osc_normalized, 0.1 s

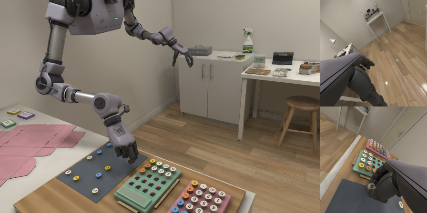R 386 -442 70, 0 0 -100, 88 -48 0, 15, tips 15 32 124, 22 62 125, 5 61 125, -11 40 60, -27 38 54. L 325 366 202, 0 0 -100, -100 0 0, 96, tips 15 12 123, 26 -105 124, 5 -106 125, -16 -106 122, -40 -102 103. Base. Camera 800 -1012 588, -39 82 -42, 91 40 -8

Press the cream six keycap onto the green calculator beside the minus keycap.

[0.082, -0.026, 0.001, 0.002, -0.003, -0.104, 1.00, 0.000, 0.000, 0.000, 0.000, 0.000, 0.000, 0.000, 0.000, 0.000, 0.000, 0.006, -0.006, 0.000, 0.006, -0.009, 0.000, 0.000, 0.000, 0.000, 0.000, 0.000, -1.00, 0.000, 0.000, 0.000, 0.000, 0.000, 0.000, 0.000, 0.000, 0.000, 0.000, 0.000, 0.000, 0.000, 0.000, 0.000, 0.000, 0.000, 0.000]
